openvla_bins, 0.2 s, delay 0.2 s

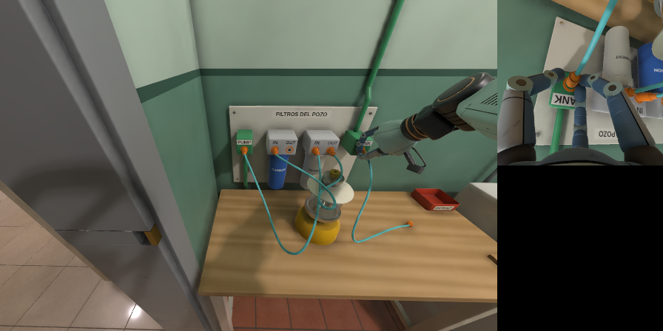R 366 -44 534, -12 27 96, -97 -22 -6, 18, tips 0 -33 146, 8 2 147, -8 5 145. Base. Camera 523, 0 -82 -57

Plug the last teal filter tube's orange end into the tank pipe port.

127 132 125 116 132 114 42 128 128 128 128 129 127 129 129 128 128 128 128
